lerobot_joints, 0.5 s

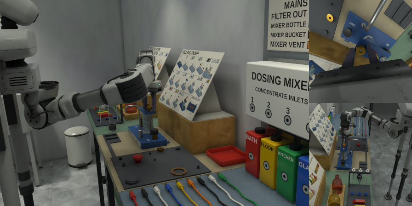R joints 38 104 -76 105 -73 99 29, 687 134 161, 0 0 -100, -66 75 0, 36. Torso joints 550. Base. Camera 315 -1135 485, 29 93 -23, 95 -31 -5
{"j1.pos": 37.9, "j2.pos": 103.6, "j3.pos": -76.5, "j4.pos": 105.1, "j5.pos": -73.0, "j6.pos": 99.2, "j7.pos": 28.9, "grip.pos": 33, "t1.pos": 549.5, "forward.pos": 0.0, "left.pos": 0.0, "turn_left.pos": 0.0}

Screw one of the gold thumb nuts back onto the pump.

{"j1.pos": 37.8, "j2.pos": 103.4, "j3.pos": -76.4, "j4.pos": 105.1, "j5.pos": -73.4, "j6.pos": 99.4, "j7.pos": -38.4, "grip.pos": 33, "t1.pos": 550.3, "forward.pos": 0.0, "left.pos": 0.0, "turn_left.pos": 0.0}
